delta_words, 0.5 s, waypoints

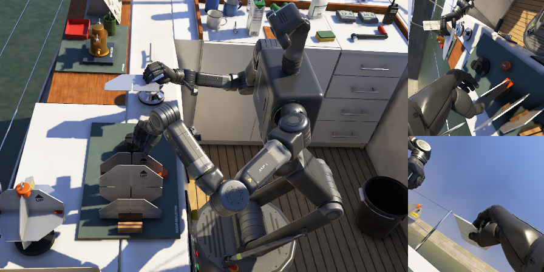R -98 1149 1477, -82 19 -53, -11 -98 -18, 0, tips 17 35 125, 21 46 116, 5 46 113, -11 44 113, -22 45 101. L -69 1129 1087, -33 91 -23, 8 -22 -97, 40, tips 15 -19 124, 21 -74 125, 4 -74 125, -12 -75 122, -27 -77 109. Base. Camera 1359, 8 69 72, 99 -11 0

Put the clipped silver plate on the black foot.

R right 0 tipaway 0t503538481i498487490m500488489r500500501l500500500 L left 17 down 52 near 1 close 1t500501500i500500500m500500500r500500500l500500500 B500500500
